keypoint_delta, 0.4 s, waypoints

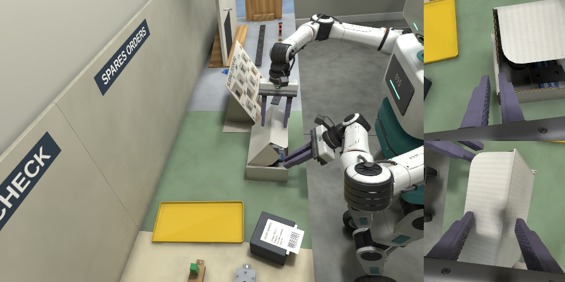R 137 697 789, -11 97 -20, -98 -7 18, 70. L 163 770 654, -72 68 13, 18 0 98, 15. Base. Camera 891, -10 69 72, 99 14 0

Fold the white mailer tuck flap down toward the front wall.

R499501500494500502503500500 L425473466545529513544535526
